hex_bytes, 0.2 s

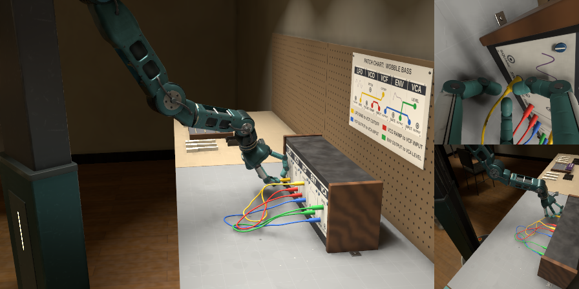R 193 527 1430, 68 73 -8, 43 -48 -76, 19, tips 0 -17 137, 17 10 137, -15 9 136. Base. Camera 576, -1 27 96, 100 2 0

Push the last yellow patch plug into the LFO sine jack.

7FE8077FD800800800E078008008007F37F8802800800800800800800
